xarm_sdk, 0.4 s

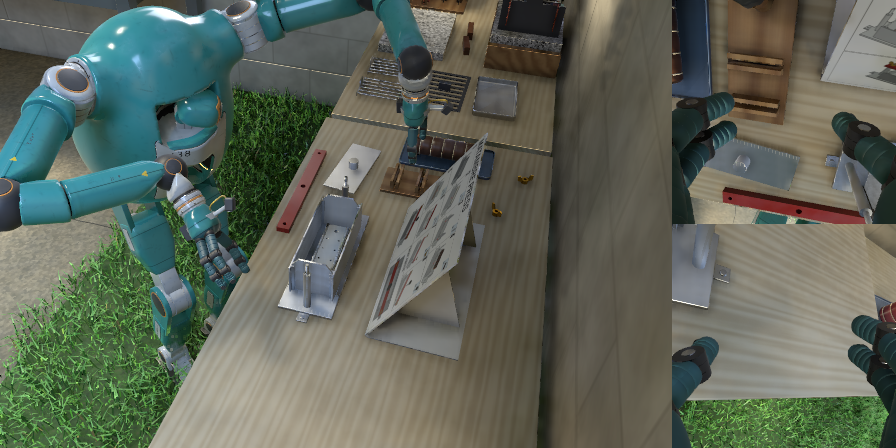R 531 -177 128, 78 3 -62, 47 -69 55, 96, tips 0 -57 146, 12 56 147, -12 56 147. L 521 367 171, 0 17 -99, 55 -82 -14, 70, tips 0 44 146, 12 -43 147, -12 -43 147. Base. Camera 1298 -668 1066, -52 53 -67, 69 72 3
right.set_servo_cartesian([530.8, -177.1, 127.7, 138.7, -33.8, 59.9])
right.set_gripper_position(650)
right.move_thumb(0.0, -57.5, 145.7)
right.move_index(11.5, 56.0, 146.9)
right.move_middle(-11.5, 56.0, 146.8)
left.set_servo_cartesian([521.1, 367.3, 170.9, -172.0, -5.3, 33.1])
left.set_gripper_position(474)
left.move_thumb(0.0, 44.2, 145.7)
left.move_index(11.5, -43.4, 147.0)
left.move_middle(-11.5, -43.1, 147.1)
base.move(0.0, 0.0, 0.0)

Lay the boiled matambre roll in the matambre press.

right.set_servo_cartesian([530.8, -176.9, 127.7, 138.8, -33.8, 59.7])
right.set_gripper_position(661)
right.move_thumb(0.0, -58.3, 145.6)
right.move_index(11.5, 56.9, 146.7)
right.move_middle(-11.5, 56.9, 146.7)
left.set_servo_cartesian([507.9, 467.8, 136.3, -175.3, -1.1, 32.7])
left.set_gripper_position(522)
left.move_thumb(0.0, 47.8, 145.6)
left.move_index(11.5, -46.8, 146.9)
left.move_middle(-11.5, -46.8, 147.0)
base.move(0.1, 0.0, 0.0)
